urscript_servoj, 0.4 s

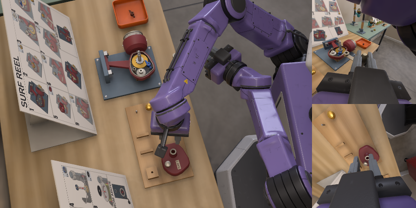R joints 136 12 73 81 98 114 -56, 446 9 91, -1 0 -100, -99 16 1, 27. L joints 151 3 78 118 -124 -50 132, 351 -232 146, 63 -75 -17, -77 -64 0, 16. Torso joints 465. Base. Camera 491 477 1321, -1 -42 -91, -100 8 -3
servoj([2.3728, 0.2076, 1.2715, 1.4081, 1.7028, 1.9916, -0.9726]) # right
rq_move(181) # right
servoj([2.6418, 0.0597, 1.3585, 2.0563, -2.1652, -0.8798, 2.3076]) # left
rq_move(210) # left
set_torso([0.465])
set_base([0.000, 0.000, 0.0000])

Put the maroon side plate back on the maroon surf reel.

servoj([2.3488, 0.1532, 1.2985, 1.3712, 1.7000, 1.9812, -1.1633]) # right
servoj([2.6411, 0.0592, 1.3584, 2.0558, -2.1666, -0.8795, 2.3074]) # left
rq_move(255) # left
set_base([0.000, 0.000, 0.0001])
